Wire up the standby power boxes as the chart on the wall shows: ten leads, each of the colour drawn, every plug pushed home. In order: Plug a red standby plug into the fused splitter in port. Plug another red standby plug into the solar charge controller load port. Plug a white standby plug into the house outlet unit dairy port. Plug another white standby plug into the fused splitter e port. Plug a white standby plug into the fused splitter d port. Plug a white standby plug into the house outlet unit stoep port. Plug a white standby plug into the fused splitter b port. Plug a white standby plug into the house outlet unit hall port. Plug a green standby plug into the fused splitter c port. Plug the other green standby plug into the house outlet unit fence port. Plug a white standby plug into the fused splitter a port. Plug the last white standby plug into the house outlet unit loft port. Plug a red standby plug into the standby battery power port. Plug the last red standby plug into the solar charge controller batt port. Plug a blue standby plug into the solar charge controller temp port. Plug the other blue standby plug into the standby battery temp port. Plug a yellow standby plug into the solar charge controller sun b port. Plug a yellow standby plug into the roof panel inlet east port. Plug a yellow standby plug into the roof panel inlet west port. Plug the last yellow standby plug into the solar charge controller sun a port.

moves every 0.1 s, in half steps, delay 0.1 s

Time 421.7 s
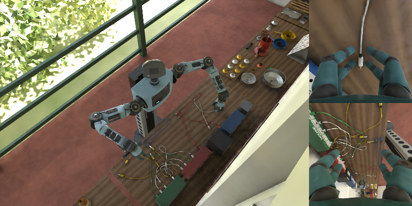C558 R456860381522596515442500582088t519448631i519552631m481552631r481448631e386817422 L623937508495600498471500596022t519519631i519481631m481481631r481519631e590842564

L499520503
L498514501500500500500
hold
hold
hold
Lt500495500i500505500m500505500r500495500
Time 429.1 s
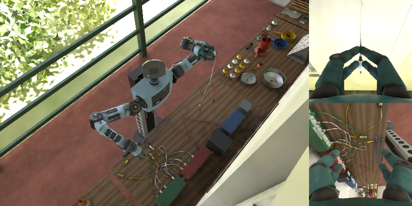C558 R456860381522596515442500582088t519448631i519552631m481552631r481448631e386817422 L578748493571485431570500571000t519503631i519493632m481490630r481511630e584806566

hold
hold
hold
hold
hold
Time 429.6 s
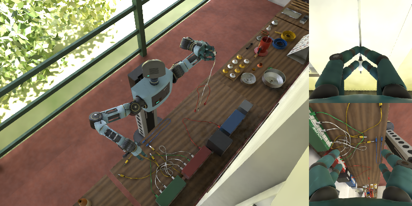C558 R456860381522596515442500582088t519448631i519552631m481552631r481448631e386817422 L578748493571485431570500571000t519503631i519493632m481490630r481511630e584806567

hold
hold
hold
hold
hold
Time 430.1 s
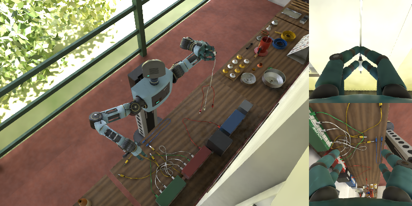C558 R456860381522596515442500582088t519448631i519552631m481552631r481448631e386817422 L578748493571485431570500571000t519503631i519493632m481490630r481511630e584806566

hold
hold
hold
hold
hold
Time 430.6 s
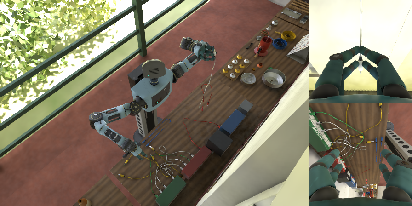C558 R456860381522596515442500582088t519448631i519552631m481552631r481448631e386817422 L578748493571485431570500571000t519503631i519493632m481490630r481511630e584806566

hold
hold
hold
hold
hold
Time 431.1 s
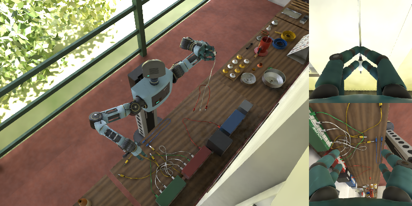C558 R456860381522596515442500582088t519448631i519552631m481552631r481448631e386817422 L578748493571485431570500571000t519503631i519493632m481490630r481511630e584806566

hold
hold
hold
hold
hold
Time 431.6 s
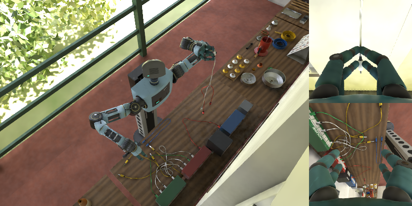C558 R456860381522596515442500582088t519448631i519552631m481552631r481448631e386817422 L578748493571485431570500571000t519503631i519493632m481490630r481511630e584806566

hold
hold
hold
hold
hold
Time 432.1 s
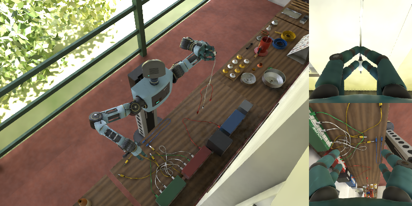C558 R456860381522596515442500582088t519448631i519552631m481552631r481448631e386817422 L578748493571485431570500571000t519503631i519493632m481490630r481511630e584806566

hold
hold
hold
hold
hold
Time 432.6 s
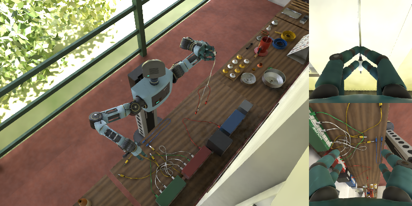C558 R456860381522596515442500582088t519448631i519552631m481552631r481448631e386817422 L578748493571485431570500571000t519503631i519493632m481490630r481511630e584806566

hold
hold
hold
hold
hold
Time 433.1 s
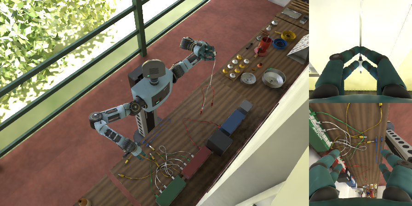C558 R456860381522596515442500582088t519448631i519552631m481552631r481448631e386817422 L578748493571485431570500571000t519503631i519493632m481490630r481511630e584806566

hold
hold
hold
hold
hold
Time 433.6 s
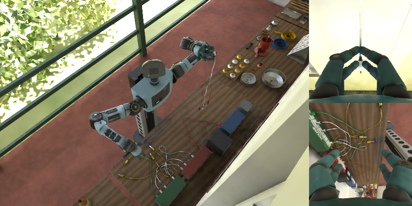C558 R456860381522596515442500582088t519448631i519552631m481552631r481448631e386817422 L578748493571485431570500571000t519503631i519493632m481490630r481511630e584806567

hold
hold
hold
hold
hold
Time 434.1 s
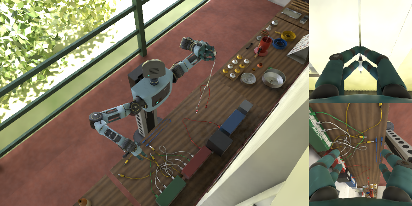C558 R456860381522596515442500582088t519448631i519552631m481552631r481448631e386817422 L578748493571485431570500571000t519503631i519493632m481490630r481511630e584806566

hold
hold
hold
hold
hold
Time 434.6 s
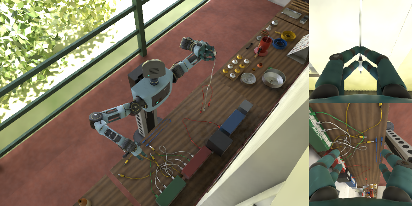C558 R456860381522596515442500582088t519448631i519552631m481552631r481448631e386817422 L578748493571485431570500571000t519503631i519493632m481490630r481511630e584806566

hold
hold
hold
hold
hold
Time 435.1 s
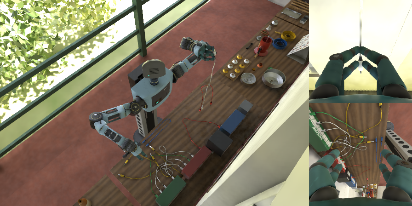C558 R456860381522596515442500582088t519448631i519552631m481552631r481448631e386817422 L578748493571485431570500571000t519503631i519493632m481490630r481511630e584806567

hold
hold
hold
hold
hold
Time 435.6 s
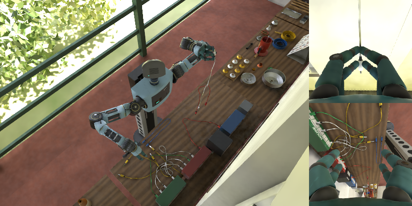C558 R456860381522596515442500582088t519448631i519552631m481552631r481448631e386817422 L578748493571485431570500571000t519503631i519493632m481490630r481511630e584806566

hold
hold
hold
hold
hold
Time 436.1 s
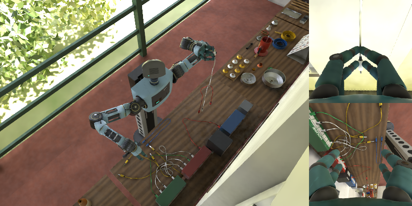C558 R456860381522596515442500582088t519448631i519552631m481552631r481448631e386817422 L578748493571485431570500571000t519503631i519493632m481490630r481511630e584806566

hold
hold
hold
hold
hold
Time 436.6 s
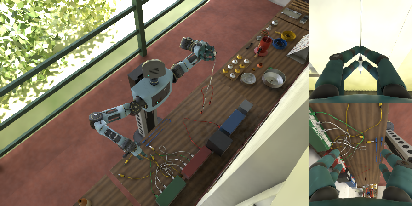C558 R456860381522596515442500582088t519448631i519552631m481552631r481448631e386817422 L578748493571485431570500571000t519503631i519493632m481490630r481511630e584806567

hold
hold
hold
hold
hold
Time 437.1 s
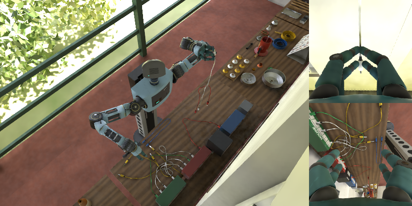C558 R456860381522596515442500582088t519448631i519552631m481552631r481448631e386817422 L578748493571485431570500571000t519503631i519493632m481490630r481511630e584806566

hold
hold
hold
hold
hold
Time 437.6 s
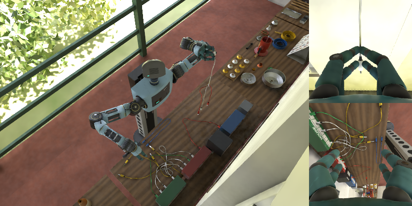C558 R456860381522596515442500582088t519448631i519552631m481552631r481448631e386817422 L578748493571485431570500571000t519503631i519493632m481490630r481511630e584806566

hold
hold
hold
hold
hold
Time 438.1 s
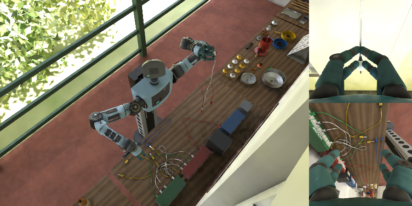C558 R456860381522596515442500582088t519448631i519552631m481552631r481448631e386817422 L578748493571485431570500571000t519503631i519493632m481490630r481511630e584806566

hold
hold
hold
hold
hold
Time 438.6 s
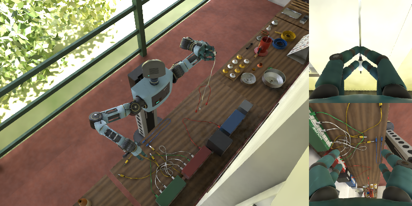C558 R456860381522596515442500582088t519448631i519552631m481552631r481448631e386817422 L578748493571485431570500571000t519503631i519493632m481490630r481511630e584806566

hold
hold
hold
hold
hold
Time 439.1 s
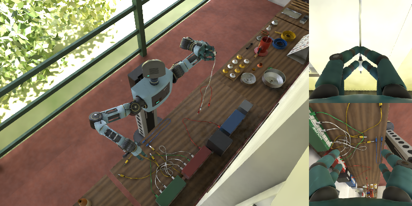C558 R456860381522596515442500582088t519448631i519552631m481552631r481448631e386817422 L578748493571485431570500571000t519503631i519493632m481490630r481511630e584806566

hold
hold
hold
hold
hold
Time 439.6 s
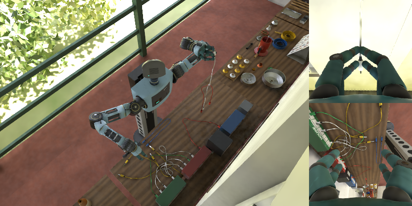C558 R456860381522596515442500582088t519448631i519552631m481552631r481448631e386817422 L578748493571485431570500571000t519503631i519493632m481490630r481511630e584806567

hold
hold
hold
hold
hold
